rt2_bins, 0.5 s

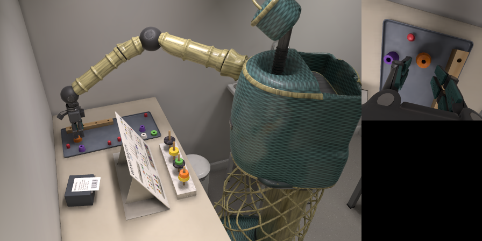R 949 -265 945, -1 0 -100, 26 -97 0, 58. Base. Camera 453 1080 2058, -3 -79 -61, -100 3 1

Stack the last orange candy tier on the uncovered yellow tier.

0 136 128 127 128 128 128 124 128 128 128
